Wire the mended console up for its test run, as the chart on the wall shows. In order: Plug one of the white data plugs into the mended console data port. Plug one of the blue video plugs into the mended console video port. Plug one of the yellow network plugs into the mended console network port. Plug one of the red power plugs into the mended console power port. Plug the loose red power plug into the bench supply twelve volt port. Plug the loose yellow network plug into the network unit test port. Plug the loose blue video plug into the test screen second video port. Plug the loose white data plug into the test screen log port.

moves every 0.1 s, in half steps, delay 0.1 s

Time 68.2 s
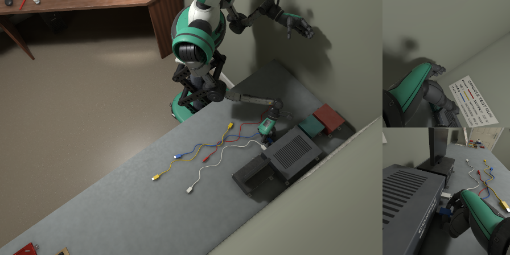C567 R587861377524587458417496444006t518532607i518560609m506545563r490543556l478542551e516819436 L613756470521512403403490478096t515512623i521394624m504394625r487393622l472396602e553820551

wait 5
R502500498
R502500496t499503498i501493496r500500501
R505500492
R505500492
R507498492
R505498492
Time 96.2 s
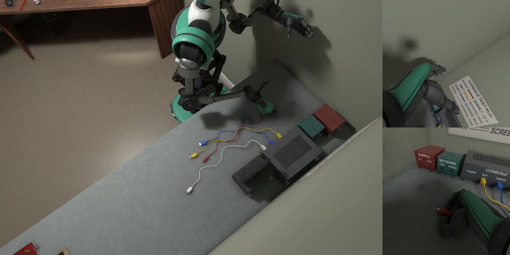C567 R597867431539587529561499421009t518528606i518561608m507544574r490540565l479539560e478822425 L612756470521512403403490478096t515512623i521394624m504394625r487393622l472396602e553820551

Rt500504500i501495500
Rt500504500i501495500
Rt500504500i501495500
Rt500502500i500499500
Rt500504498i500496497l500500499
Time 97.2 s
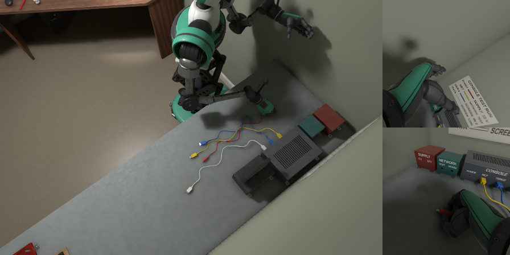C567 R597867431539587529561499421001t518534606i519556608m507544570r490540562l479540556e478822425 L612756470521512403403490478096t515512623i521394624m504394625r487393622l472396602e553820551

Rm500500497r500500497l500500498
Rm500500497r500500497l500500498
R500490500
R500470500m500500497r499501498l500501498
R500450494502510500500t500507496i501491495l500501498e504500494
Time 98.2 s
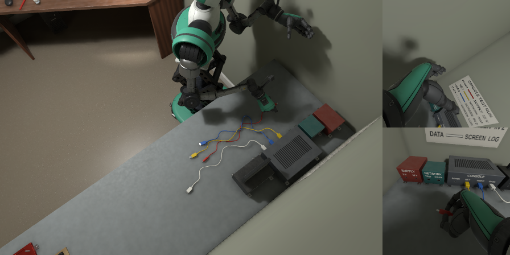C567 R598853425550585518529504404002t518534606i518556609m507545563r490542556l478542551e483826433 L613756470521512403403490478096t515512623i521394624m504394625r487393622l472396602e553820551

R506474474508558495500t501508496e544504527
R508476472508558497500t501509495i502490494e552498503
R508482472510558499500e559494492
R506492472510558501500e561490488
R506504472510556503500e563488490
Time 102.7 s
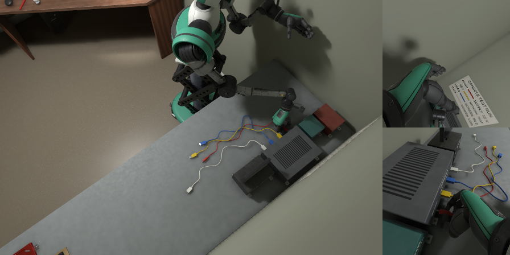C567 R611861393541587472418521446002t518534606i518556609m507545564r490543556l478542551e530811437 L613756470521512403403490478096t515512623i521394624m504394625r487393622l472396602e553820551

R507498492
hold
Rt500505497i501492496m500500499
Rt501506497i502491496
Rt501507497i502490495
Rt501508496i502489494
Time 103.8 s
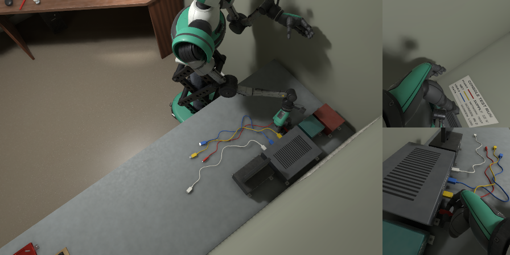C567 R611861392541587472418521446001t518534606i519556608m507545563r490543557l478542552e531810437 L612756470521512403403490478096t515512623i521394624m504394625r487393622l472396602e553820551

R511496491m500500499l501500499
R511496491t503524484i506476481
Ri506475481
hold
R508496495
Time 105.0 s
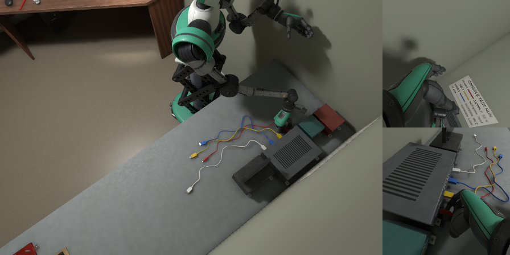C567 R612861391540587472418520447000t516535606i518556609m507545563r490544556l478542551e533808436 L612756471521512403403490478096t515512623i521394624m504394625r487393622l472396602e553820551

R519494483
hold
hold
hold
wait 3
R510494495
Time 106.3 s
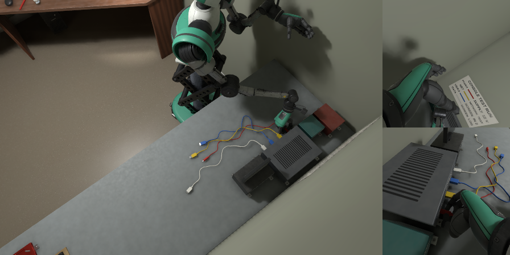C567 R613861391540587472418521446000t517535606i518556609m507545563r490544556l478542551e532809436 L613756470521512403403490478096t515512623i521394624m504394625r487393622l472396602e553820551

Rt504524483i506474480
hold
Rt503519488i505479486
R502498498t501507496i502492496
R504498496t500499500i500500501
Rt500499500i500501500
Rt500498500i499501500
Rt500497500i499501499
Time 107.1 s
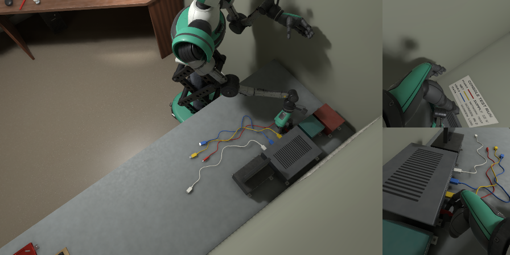C567 R613861391541587472418521446002t517534607i518558610m507545563r490544556l478542551e533808436 L612756471521512403403490478096t515512623i521394624m504394625r487393622l472396602e553820551

R500498500t500494500i499506499m500500502r500499501l500499501
R492484505t500491501i499512497m500499506r500499502
R481466511t500495500i499511497m500498507r500499503l500498505
R473450512500498500500m500499507r500498507l500499504
R469440510498496500500i500499500m499500505l501498504
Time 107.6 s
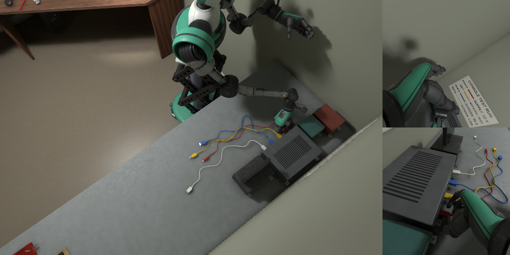C567 R611856392541587472418521446016t516525607i517570607m507543569r490542559l478540554e529812437 L613756470521512403403490478096t515512623i521394624m504394625r487393622l472396602e553820551

R460434499494490500500i500497501m499500504r500500503l501499504e455526481
R451430485490482499500m500500502r500500502
R442424470488474499500
R437418460484470497500t501501500
R433416455482468497500r500499501l500500501
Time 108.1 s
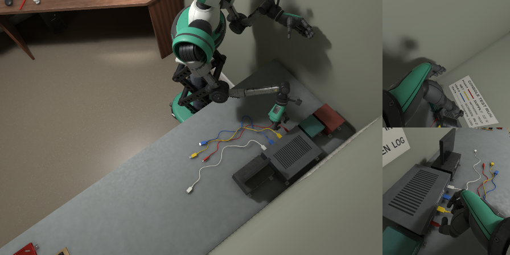C567 R599837389546584472428517433015t517526606i517568608m506543574r490541565l479539559e513818429 L613756470520512403403490478096t515512623i521394624m504394625r487393622l472396602e553820551

R433416457482466499500
R433414457482466499500e416496440
R435416458482468497500e416490440
R439422460482470497500
R446432466484472499500
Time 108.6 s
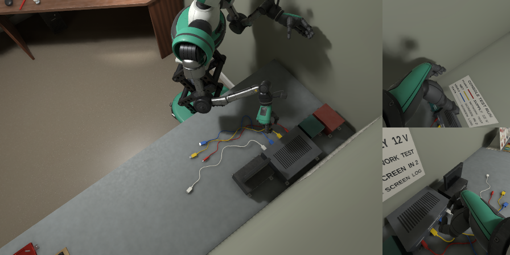C567 R582815378556579475451507413014t517527606i517568608m506543574r490540566l479539560e492818415 L613756470520512403403490478096t515512623i521394624m504394625r487393622l472396602e553820551

R460446473488480499500
R471464482492486499500
R487482491
hold
R500498500
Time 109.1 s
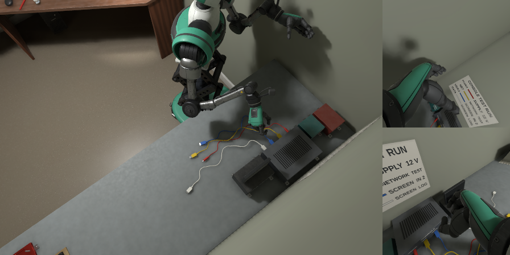C567 R574805373560577477464500407014t517527606i517568608m506543574r490540566l479539560e484816411 L612756470521512403403490478096t515512623i521394624m504394625r487393622l472396602e553820551

hold
hold
B499496493
B496490479
R498500496 B493483464
B491477451
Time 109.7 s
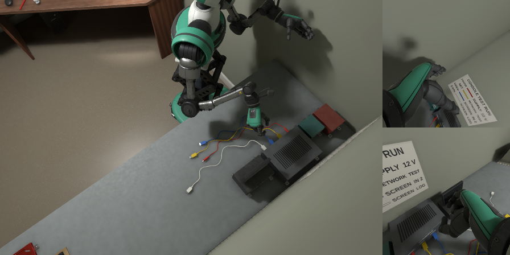C567 R570805371559577475461500408014t518527606i517568608m506543574r490540566l479539560e480816410 L611757467518512402402489481096t515512623i521394624m504394625r487393622l472396602e553820548

B488471440
B486467431
B485465426
B485464424
B484465425
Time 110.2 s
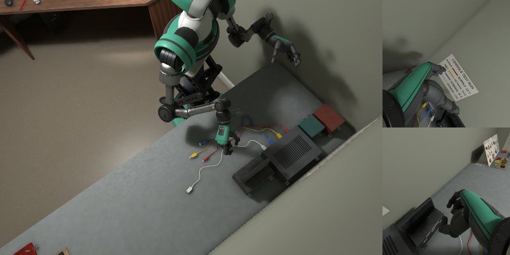C567 R521805343551577462440500420014t518527606i517568608m506543574r490540566l479539560e440816405 L585756426494512401401490505096t515512623i521394624m504394625r487393622l472396602e548820518

B485467430
B488471438
B491476449
B493482462
B496489478
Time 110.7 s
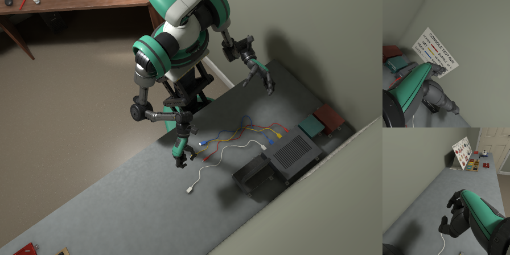C567 R476805331542577452425501434014t518527606i517568608m506543574r490540566l479539560e414816407 L555756399473512404404490526096t515512623i521394624m504394625r487393622l472396602e540820499

B499494489
B501494488
B502488476
B503480461
B504473448
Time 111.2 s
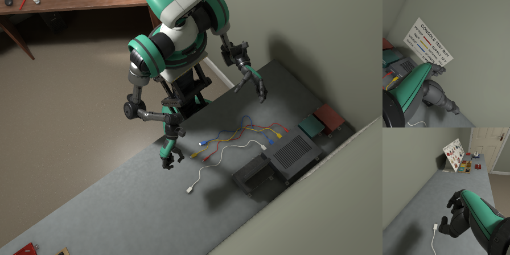C567 R462805329538577448420500440014t518527606i517568608m506543574r490540566l479539560e404816409 L546756392466512407406489533096t515512623i521394624m504394625r487393622l472396602e537820491

B504467437
B504464429
B504462425
B505462424
B505463426
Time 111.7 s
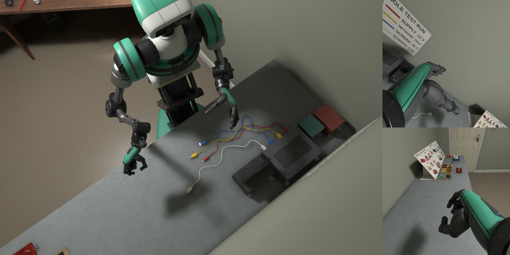C567 R409805322524577441407500462014t518527606i517568608m506543574r490540566l479539560e371816415 L505757361444512418417490555096t515512623i521394624m504394625r487393622l472396602e521820456

B504466432
B504470441
B504476453
B503483466
B501491482
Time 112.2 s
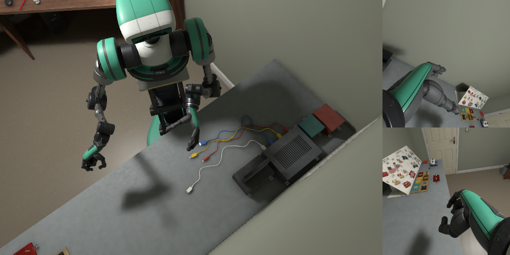C567 R364806326512577437402501483014t518527606i517568608m506543574r490540566l479539560e350816425 L467756344428513432431490572096t515512623i521394624m504394625r487393622l472396602e505820436

hold
hold
hold
hold
hold
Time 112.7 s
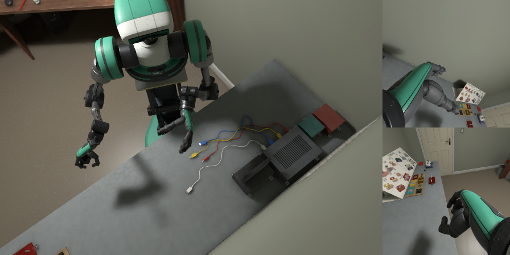C567 R362805328510577437401500485014t518527606i517568608m506543574r490540566l479539560e349816425 L465756344426512434432490573096t515512623i521394624m504394625r487393622l472396602e505820435

hold
hold
hold
hold
Li499500500m500509500r500502500
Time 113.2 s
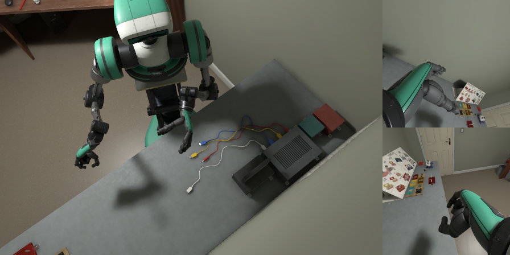C567 R361805328510577437401500485014t518527606i517568608m506543574r490540566l479539560e349816425 L465756343426512434432490573096t515512623i521394624m504394625r487393622l472396602e505820435

Li497500500m500530494r500525500l501510505
Li495500500m501552474r501555484l504540505
Lm502549454r502558459l507562483
Li497500500m502527459r502535448l506550456
Lm501508477r501511464l503521457
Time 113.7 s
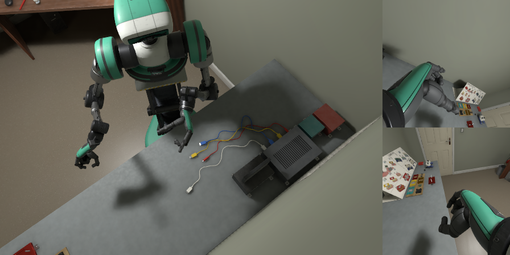C567 R361805328510577437401500485014t518527606i517568608m506543574r490540566l479539560e349816425 L465756343426512434432490573075t515512623i517396624m505448598r489449603l476440605e505820435

Lr501501485l500501478
Ll500499495
L502504500t500497501i500507502l500499496
L508518497502500496500t500492501i500513501r500500499e530498508
L518538493507498490500t500489501i500515498e553494514
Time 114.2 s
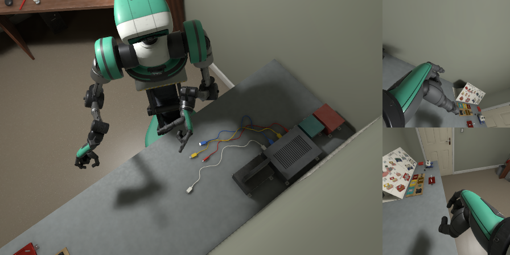C567 R361805328510577437401500485014t518527606i517568608m506543574r490540566l479539560e349816425 L465757343426513434432490573068t515511624i515399625m506456575r490460567l478461561e507820436

L531560490511498485500t500488500i500511494e548498525
L539578491513498481500t500490496i500510486e531506540
L545592493516500477500t500489490i501511485e531508548
L548600495518500475500t500488484i501510490e539504551
L552604500520500473500t500490486i501509496e545498551
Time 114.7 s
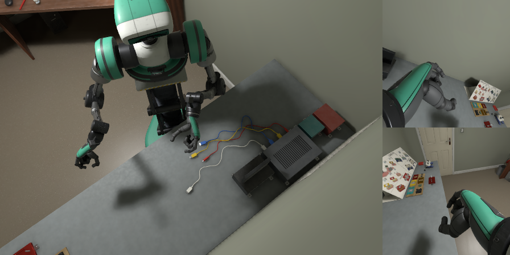C567 R361805328510577437401500485014t518527606i517568608m506543574r490540566l479539560e349816425 L474777341431531435430493571036t516490618i516422609m506456575r490460566l478461560e518821446

L554602506518500473500t501489492i500503499e547494551
L553600512518502475500t500497499i500501499e545492551
L555600516518502475500t500494498i501508497m500500498r500500499l500500499e543488551
L555598520520504475500t500500499i500502500m500500499r500499500l500501500
L556596526520504475500t500499499i500501500
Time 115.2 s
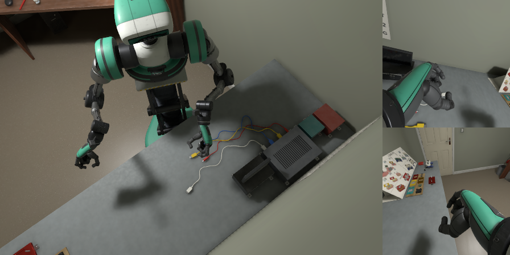C567 R361805328510577437401500485014t518527606i517568608m506543574r490540566l479539560e349816425 L489804344440556443430498571019t516478606i517432606m506456574r490460565l478461559e529818460

L556594532520506475500t501491498i501508498m500500498r500500498l501500498
L558592536520506475500t501498500i500499501m500500501r500501500l501500500
L557590540520508475500r500500501
L559586544520508475500l500500501e543464545
L557580546520510477500
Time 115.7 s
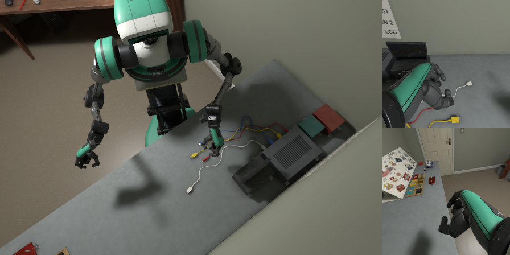C567 R361805328510577437401500485014t518527606i517568608m506543574r490540566l479539560e349816425 L504829353452577458434500575017t517476606i517431608m506457574r490460566l479461559e539811472

L551576544517508479500
L528572526513506485500
L505566508509504491500
L490552493
L487536489
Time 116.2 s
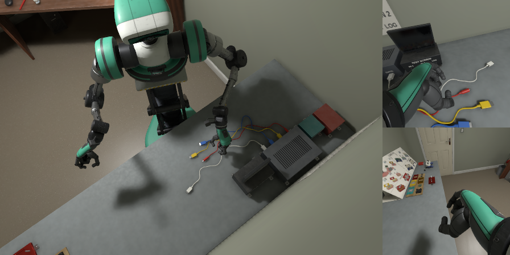C567 R361805328510577437401500485014t518527606i517568608m506543574r490540566l479539560e349816425 L513848360461587470439500579018t517477606i517430608m506456574r490460566l479461559e541809476

L490520493
hold
hold
hold
hold
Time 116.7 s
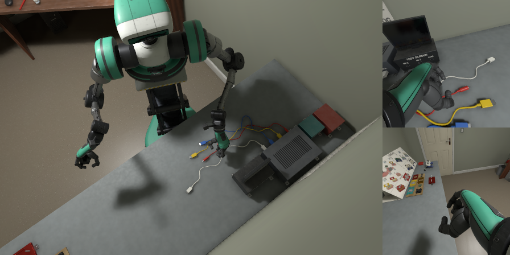C567 R361805328510577437401500485014t518527606i517568608m506543574r490540566l479539560e349816425 L511852359462587470439500579018t517477606i517430608m506456574r490460566l479461559e540811475

L487510491
L473520484
L459530477
L455534477
L461534479
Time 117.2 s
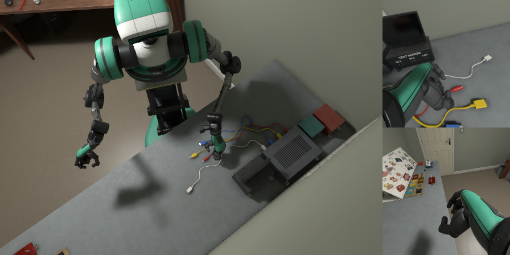C567 R361805328510577437401500485014t518527606i517568608m506543574r490540566l479539560e349816425 L504858355462587470439500579018t517477606i517430608m506456574r490460566l479461559e533816471

L471532484500498500500
L483532491e483510489
L492532495
L500526498
L500518500
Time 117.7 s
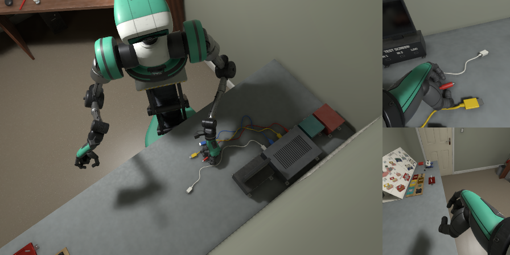C567 R361805328510577437401500485014t518527606i517568608m506543574r490540566l479539560e349816425 L500866353462587470438500579018t517477606i517430608m506456574r490460566l479461559e528819468

L500510502
hold
Li499499501
Lt499501501
hold
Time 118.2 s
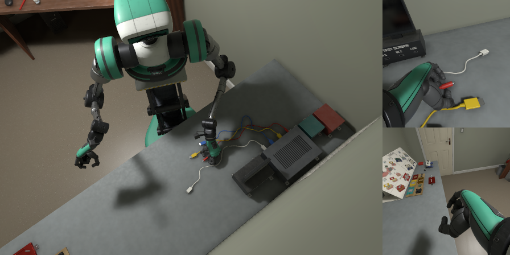C567 R361805328510577437401500485014t518527606i517568608m506543574r490540566l479539560e349816425 L500866353462587470438500579018t517477606i517430607m506456574r490460566l479461559e528819468

L500506502i499498501
L500502502
Lt499501501
Lt499501501
L500502502500500500500t499501501
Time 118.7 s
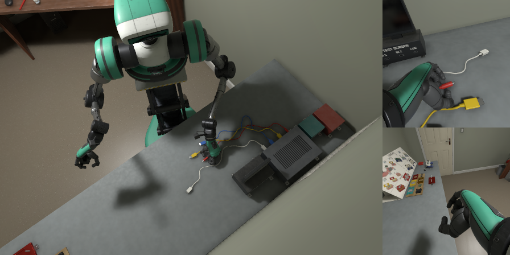C567 R361805328510577437401500485014t518527606i517568608m506543574r490540566l479539560e349816425 L500866353462587470438500579019t517477606i517429608m506456574r490460566l479461559e528819468

hold
Lt500498501i500502501
Lt500496500i500505500
hold
L500504500t500496500i501505500
Lt500497500i501505500
Li501505500
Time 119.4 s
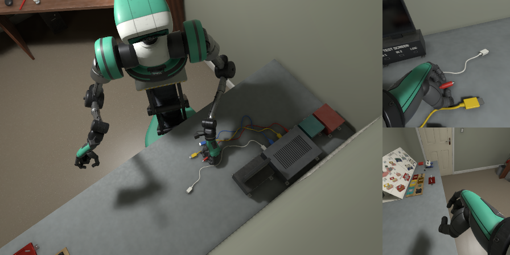C567 R361805328510577437401500485014t518527606i517568608m506543574r490540566l479539560e349816425 L500866353462587470438500579011t518473607i518436608m506457574r490460566l479461559e528819469

Lt500497500i501505500
Lt499497500i500505500
Lt499496500i500505500
Lt499496500i500505500
Lt500496500i501505500
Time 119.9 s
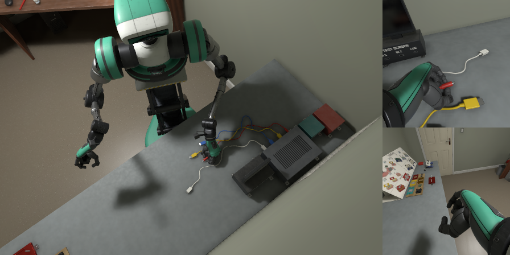C567 R361805328510577437401500485014t518527606i517568608m506543574r490540566l479539560e349816425 L500866353462587470438500579004t518469607i518443608m506457574r490460566l479461559e528819468

Lt500500499i500501499
Lt500497498i501504497m500500499r500500499l500500499
Lt500493496i501507495m500500497r500500497l500500497
Lt500491496i501508495l501500497
Lm500500497r500500497
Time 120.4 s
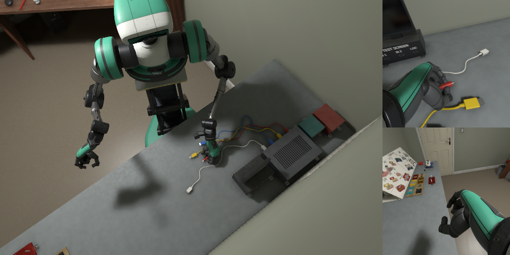C567 R361805328510577437401500485014t518527606i517568608m506543574r490540566l479539560e349816425 L500866353462587470438500579001t518466606i519444607m506456572r490460564l479461557e528819468

Li502509496m500500497r500500497l501499497
Lm500500497
Lm500500497r500500497l500500498
L500498500t500493496m500500497r500500497l500500498
L500480500
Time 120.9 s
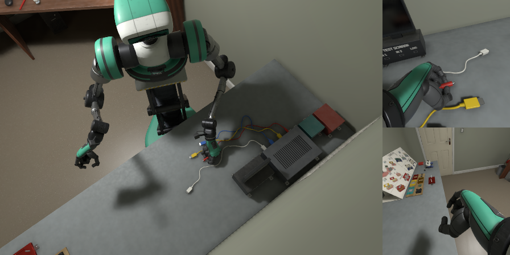C567 R361805328510577437401500485014t518527606i517568608m506543574r490540566l479539560e349816425 L500866353462587470438500579001t518466606i520444608m506456567r491460559l479460553e528819469

L504462502t500494497m500500497r499499498l500499498
L517452509500494500500t500497499i500506497m500500497r499499498
L537454521500488500500t500498499m500499498l500499499
L562462536498478500500i500505498m500499499r500499499l500499499
L585470550498470502500t501497498i501506497r500498499e524478558
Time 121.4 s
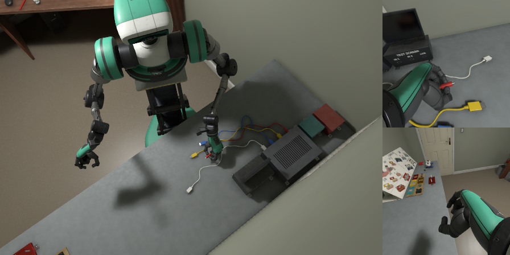C567 R361805328510577437401500485014t518527606i517568608m506543574r490540566l479539560e349816425 L505857356464587467434500575001t518466606i519444608m506456564r490459557l478459551e531818471

L598474557500466502500t501495497i501507496
L604474559500466502500i501508495m500500499
L604474559500464500500t500494497i501509495
L604474561500464500500t500493496
L604472561498464500500t500492496i502510494e502472554
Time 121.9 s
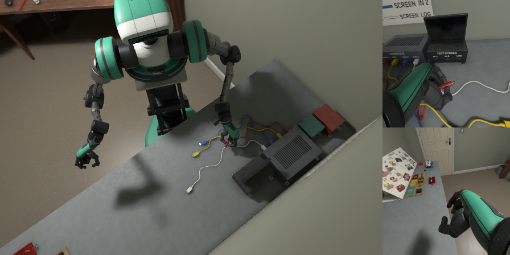C567 R361805328510577437401500485014t518527606i517568608m506543574r490540566l479539560e349816425 L534849371475586456413500549001t518466606i519444608m506455563r490457556l478459551e536810490

L604474559498464500500e501474550
L604476559500464500500e493480544
L604480561500464502500e489484539
L606484563500464500500e488488533
L604490563502464500500e486492527
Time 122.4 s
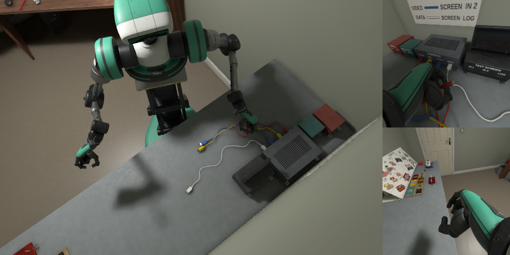C567 R361805328510577437401500485014t518527606i517568608m506543574r490540566l479539560e349816425 L561843386489586449402499519001t518466606i519444608m506455563r490457556l478459551e535804502

L600494561502468500500e489494521
L596498559502470500500e491494515
L592506558502472500500t501494497i502508495e493498512
L590508556502474500500t500495498i501507496e496498506
L590514556504474500500t500496498e500498502
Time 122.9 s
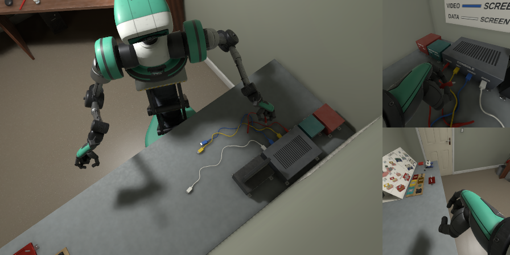C567 R361805328510577437401500485014t518527606i517568608m506543574r490540566l479539560e349816425 L584843400501586449400498495001t518466606i519444608m506455563r490457556l478459551e533803505

L590516558504474498500t500498499i501505498e502498498
L588518558504476498500t500497498i501505497e506498496
L586520558504476500500e509500493
L588518556504476500500t500496498i501507496e513500487
L588518556504476500500t500495498e515500483
